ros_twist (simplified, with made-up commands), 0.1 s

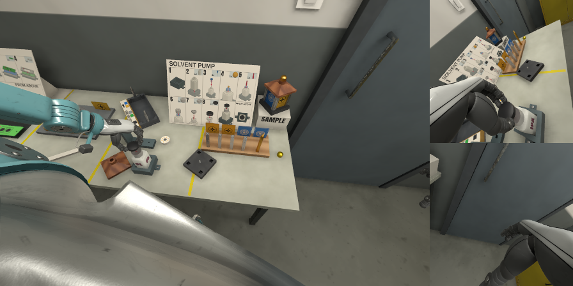R 553 -401 203, 0 0 -100, 98 -17 0, 96, tips 15 -12 123, 24 105 124, 6 106 125. L 268 474 167, -4 2 -100, -95 30 4, 34, tips 16 -22 124, 24 -72 126, 6 -72 125. Base. Camera 96 36 678, 51 29 -81, 49 -87 0

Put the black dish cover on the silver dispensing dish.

right_twist: {linear: {x: 0.000, y: 0.000, z: 0.000}, angular: {x: 0.00, y: 0.00, z: 0.00}}
right_gripper: {position: 0.096}
right_thumb: {thumb_x: 0.000, thumb_y: 0.000, thumb_z: 0.000}
right_index: {index_x: 0.000, index_y: 0.000, index_z: 0.000}
right_middle: {middle_x: 0.000, middle_y: 0.000, middle_z: 0.000}
left_twist: {linear: {x: -0.005, y: 0.004, z: -0.012}, angular: {x: 0.09, y: -0.10, z: 0.00}}
left_gripper: {position: 0.020}
left_thumb: {thumb_x: 0.000, thumb_y: 0.000, thumb_z: 0.000}
left_index: {index_x: 0.000, index_y: 0.000, index_z: 0.000}
left_middle: {middle_x: 0.000, middle_y: 0.000, middle_z: 0.000}
cmd_vel: {linear: {x: 0.000, y: 0.000}, angular: {z: 0.00}}
